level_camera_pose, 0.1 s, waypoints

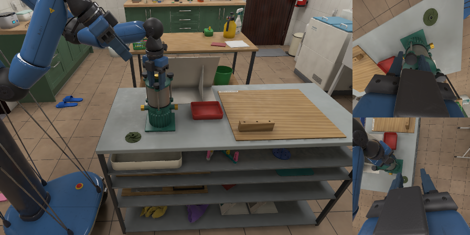R -160 232 657, 54 82 17, 30 0 -95, 49. L -86 426 811, 0 100 0, -84 0 54, 43. Base. Camera 682, -1 59 80, 100 1 0
R460558414554582517530500405049 L479606453500600500416500554043 B500500500

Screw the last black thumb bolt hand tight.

L478599453500600500415500553043
